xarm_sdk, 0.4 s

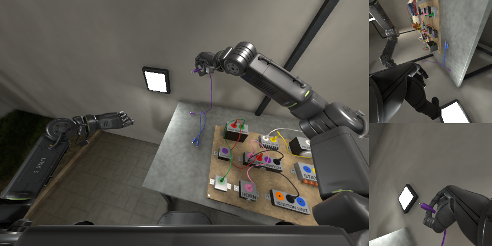R 641 -55 357, 35 35 -87, 81 35 47, 1, tips 16 30 90, 15 49 92, 5 38 52, -9 36 47, -18 36 42. L 492 260 219, 86 -13 -50, 15 99 0, 32, tips 12 -9 91, 13 -70 92, 6 -37 62, -8 -34 55, -18 -32 50. Base. Head 0 50. Camera 131 1 621, 64 0 -77, 0 -100 0
right.set_servo_cartesian([641.2, -55.3, 357.2, 151.6, -9.3, 118.2])
right.set_gripper_position(11)
right.move_thumb(15.5, 29.8, 90.2)
right.move_index(15.4, 48.8, 91.6)
right.move_middle(5.2, 38.1, 52.4)
right.move_ring(-8.7, 35.9, 46.6)
right.move_little(-18.4, 35.5, 42.4)
left.set_servo_cartesian([492.1, 260.5, 219.1, 179.6, 60.3, 170.9])
left.set_gripper_position(334)
left.move_thumb(12.5, -9.2, 91.2)
left.move_index(12.9, -70.1, 91.6)
left.move_middle(5.6, -36.9, 62.2)
left.move_ring(-8.4, -34.0, 55.3)
left.move_little(-18.1, -32.5, 49.7)
base.move(0.0, 0.0, 0.0)
head.move(0.1, 50.0)

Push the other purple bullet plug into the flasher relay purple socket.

right.set_servo_cartesian([627.1, -57.0, 399.9, 146.5, 0.1, 131.9])
right.set_gripper_position(0)
right.move_thumb(15.7, 36.8, 86.1)
right.move_index(16.4, 41.8, 87.7)
right.move_middle(5.2, 38.1, 52.3)
right.move_ring(-8.8, 36.1, 46.4)
right.move_little(-18.1, 35.5, 42.4)
left.set_servo_cartesian([492.0, 260.3, 219.2, 179.6, 60.3, 170.9])
left.set_gripper_position(337)
left.move_thumb(12.6, -9.2, 91.5)
left.move_index(13.0, -70.2, 91.7)
left.move_middle(5.6, -36.9, 62.3)
left.move_ring(-8.4, -33.5, 54.6)
left.move_little(-17.9, -32.4, 49.6)
base.move(0.0, 0.1, 0.0)
head.move(-0.1, 50.1)
